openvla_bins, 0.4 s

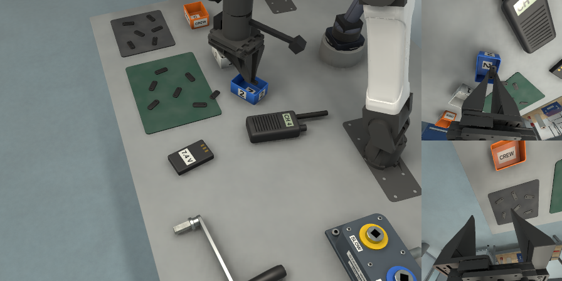R -149 -419 1018, 4 60 80, 24 77 -60, 75. L 85 -136 865, 0 64 77, -66 58 -48, 12. Camera 659, -2 -62 -79

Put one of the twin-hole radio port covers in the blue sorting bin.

128 128 128 128 128 128 255 132 137 145 131 130 126 38
